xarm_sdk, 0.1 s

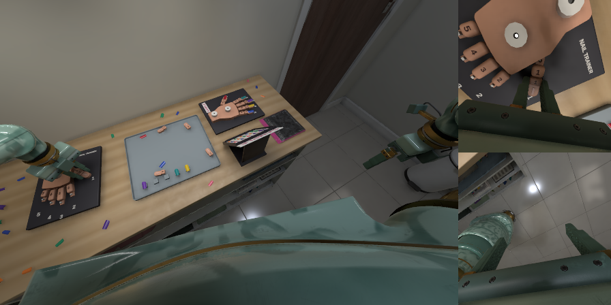R 236 -523 132, 0 0 -100, 0 -100 0, 110. L 448 464 31, 0 1 -100, 84 -55 -1, 20. Base. Camera 133 -14 548, 48 -10 -87, -21 -98 0
right.set_servo_cartesian([236.0, -522.8, 132.3, -179.9, 0.0, 0.0])
right.set_gripper_position(850)
left.set_servo_cartesian([447.9, 464.4, 30.9, -179.7, -0.3, 56.7])
left.set_gripper_position(158)
base.move(0.0, 0.0, 0.0)

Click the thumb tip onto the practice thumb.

right.set_servo_cartesian([236.3, -522.7, 132.2, -179.9, 0.0, 0.0])
left.set_servo_cartesian([448.1, 464.3, 27.6, -179.7, -0.2, 56.7])
left.set_gripper_position(1)
base.move(-0.1, 0.1, 0.0)
